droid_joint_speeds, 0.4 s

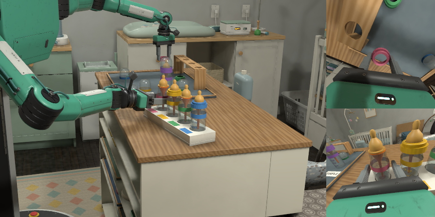R joints 52 13 -94 95 -36 -38 -87, 557 201 917, 66 74 -13, 75 -67 0, 64. L joints 89 98 -106 64 -82 74 -71, 311 875 937, 0 0 -100, -59 -81 0, 53. Torso joints 691. Base. Camera 1117 -1316 1385, -33 90 -30, 94 35 1

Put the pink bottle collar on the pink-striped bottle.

[0.00, -0.04, 0.01, -0.06, -0.01, 0.03, 0.02, 0.42, -0.06, 0.15, 0.33, 0.79, -0.25, 0.20, 1.32, 0.56, 0.000, 0.000, 0.000, 0.000]
